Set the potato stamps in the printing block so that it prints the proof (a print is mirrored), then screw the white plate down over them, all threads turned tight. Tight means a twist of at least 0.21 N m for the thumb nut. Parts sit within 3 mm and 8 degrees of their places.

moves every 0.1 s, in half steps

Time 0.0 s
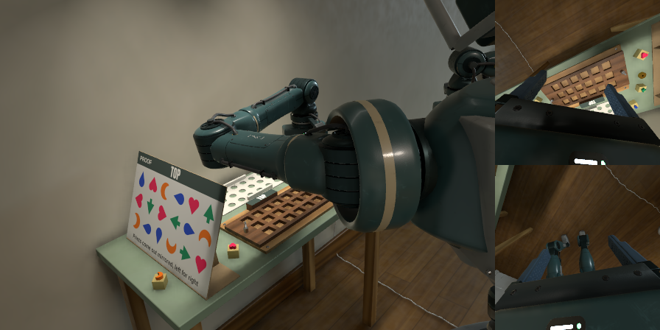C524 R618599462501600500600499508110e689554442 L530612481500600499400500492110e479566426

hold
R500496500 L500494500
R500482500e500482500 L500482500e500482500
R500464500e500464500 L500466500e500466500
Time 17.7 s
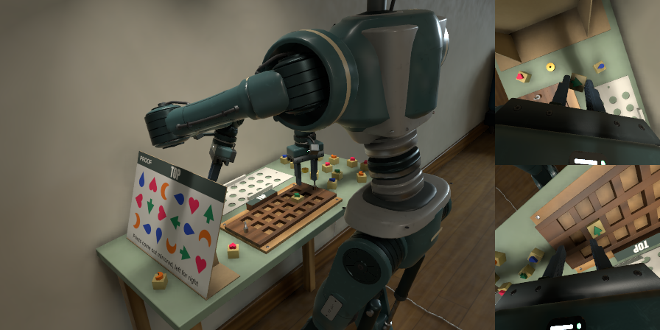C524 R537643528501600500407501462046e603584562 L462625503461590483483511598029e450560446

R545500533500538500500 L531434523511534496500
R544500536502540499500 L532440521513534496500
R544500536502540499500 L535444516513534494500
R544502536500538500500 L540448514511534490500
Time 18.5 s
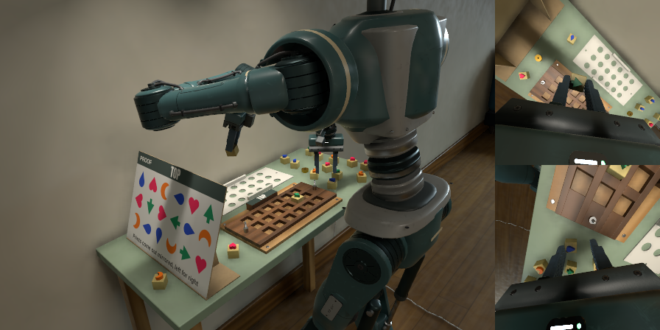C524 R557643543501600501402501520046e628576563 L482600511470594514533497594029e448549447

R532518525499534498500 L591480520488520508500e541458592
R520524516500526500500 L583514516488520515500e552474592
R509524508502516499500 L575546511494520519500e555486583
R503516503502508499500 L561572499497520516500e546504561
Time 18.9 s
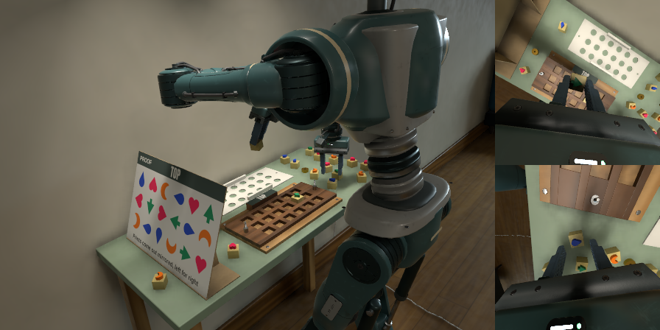C524 R561647547501600501408501539046e632575561 L500602515463592512547508588029e458543466

R500504500500502500500 L546586485497520511500e534520539
L535594472496520506500e518540517
L525596462494520502500
L520596460494518500500
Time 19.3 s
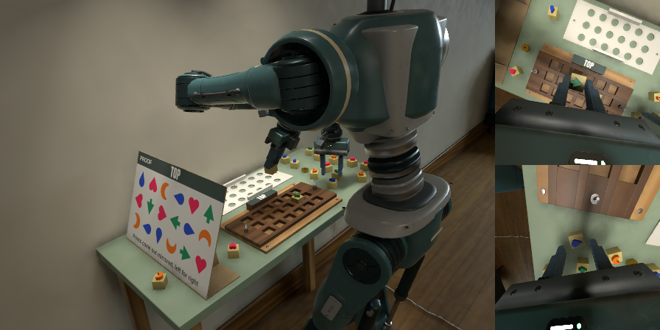C524 R562648547501600501408501540046e632575561 L508621510459590515559514579029e464551471

R500500500 L515596461494518500500e509562491
L511596471496516501500e511562490
L506590481499514503500
L503568491499508503500
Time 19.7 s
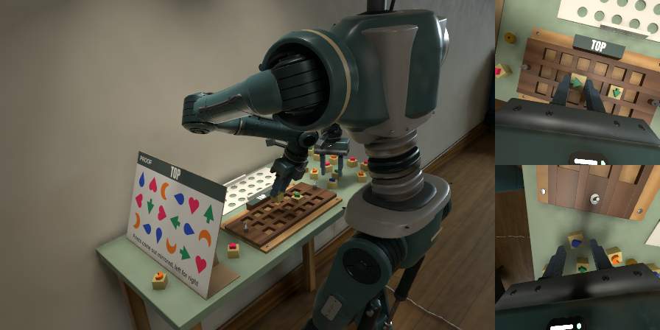C524 R561648547501600501408501540046e632575561 L510642503460590517568517571029e467563470

L501544496
L500520500
L500506500
hold
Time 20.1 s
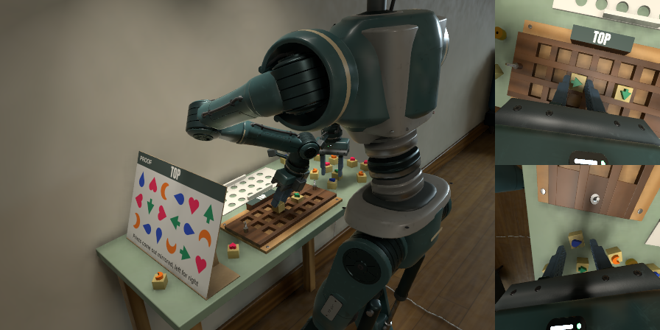C524 R562648547501600501408501540046e632575561 L511648503460590517569517570029e468566470

hold
hold
R500512500500502500496 L501502502
R502524499500504500500 L501508502502500499500
R501530497500504500500 L501514502
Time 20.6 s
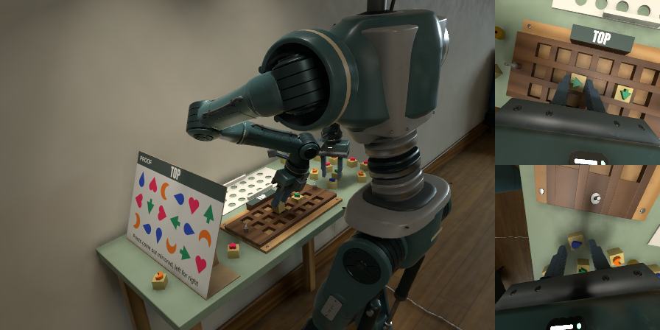C524 R562650547501600501409501540042e632576561 L511648503460590517569517570029e468567470

R499528498500504500500 L500516500
R500524500 L500516500
R500518500 L500514500
R502512499 L500508500
